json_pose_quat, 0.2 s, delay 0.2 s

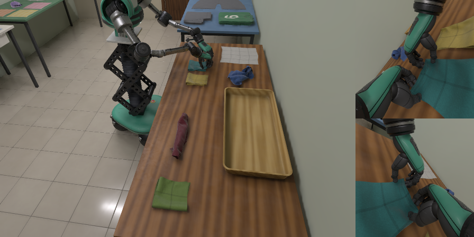R 577 -109 807, 9 6 -99, 78 62 11, 22, tips 15 28 124, 21 65 125, 4 65 125, -13 66 122, -27 68 109. L 577 -18 804, 8 -7 -99, -78 61 -11, 23, tips 15 -28 124, 21 -66 125, 4 -66 125, -13 -67 122, -28 -69 109. Base. Camera 627 -1676 1680, -13 74 -66, 99 14 -3
{"right": {"position": [0.577, -0.109, 0.807], "rotation": [0.028, 0.435, 0.899, 0.048], "gripper": 0.022, "thumb": [0.015, 0.028, 0.124], "index": [0.021, 0.065, 0.125], "middle": [0.004, 0.065, 0.125], "ring": [-0.013, 0.066, 0.122], "little": [-0.027, 0.068, 0.109]}, "left": {"position": [0.577, -0.018, 0.804], "rotation": [0.023, -0.437, 0.898, -0.048], "gripper": 0.023, "thumb": [0.015, -0.028, 0.124], "index": [0.021, -0.066, 0.125], "middle": [0.004, -0.066, 0.125], "ring": [-0.013, -0.067, 0.122], "little": [-0.028, -0.069, 0.109]}, "base": [0.000, 0.000, 0.000]}

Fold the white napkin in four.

{"right": {"position": [0.587, -0.116, 0.814], "rotation": [0.028, 0.435, 0.899, 0.047], "gripper": 0.028, "thumb": [0.015, 0.025, 0.124], "index": [0.021, 0.068, 0.125], "middle": [0.004, 0.069, 0.125], "ring": [-0.013, 0.069, 0.122], "little": [-0.027, 0.071, 0.109]}, "left": {"position": [0.587, -0.012, 0.810], "gripper": 0.028, "thumb": [0.015, -0.025, 0.124], "index": [0.021, -0.069, 0.125], "middle": [0.004, -0.069, 0.125], "ring": [-0.013, -0.068, 0.122], "little": [-0.028, -0.071, 0.109]}}
